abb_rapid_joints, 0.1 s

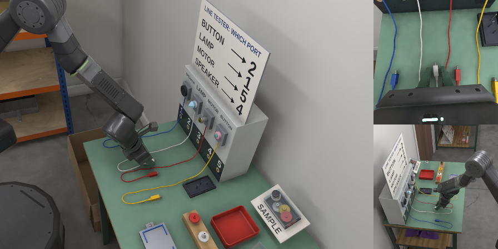R joints 62 59 76 41 25 -68, 367 -548 779, 44 -24 -87, -48 -88 0, 26. Torso joints 449. Base. Camera -249 -947 1635, 67 31 -67, 51 -85 13
MoveAbsJ [61.8,59.1,75.8,40.6,24.8,-67.6], vmax, fine, tool0;
g_MoveTo 25.8;
Set_torso [448.8];
Set_base [0.0,0.0,0.0];

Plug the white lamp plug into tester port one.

MoveAbsJ [61.8,59.1,75.7,40.4,25.0,-67.4], vmax, fine, tool0;
g_MoveTo 0.0;
Set_base [-0.1,0.2,0.0];
